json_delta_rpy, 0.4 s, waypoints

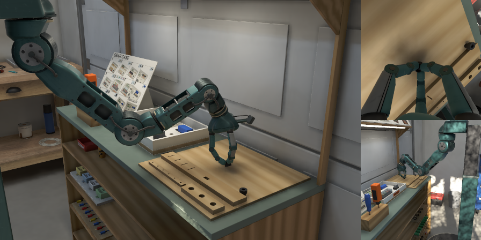R 579 -244 884, -6 -33 -94, -93 -31 17, 8, tips 0 -14 151, 6 4 149, -13 8 152. Base. Camera -148 -1057 1389, 52 79 -32, 83 -56 -1

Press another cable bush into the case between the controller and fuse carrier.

{"arm": {"position": {"x": 1.1, "y": 7.7, "z": 2.7}, "rotation": {"roll": -28.4, "pitch": 4.8, "yaw": -0.4}, "grip": 0.00, "thumb": {"thumb_x": 0.0, "thumb_y": 11.4, "thumb_z": -5.6}, "index": {"index_x": -7.5, "index_y": -4.7, "index_z": -5.2}, "middle": {"middle_x": 16.0, "middle_y": -11.0, "middle_z": -10.0}}}
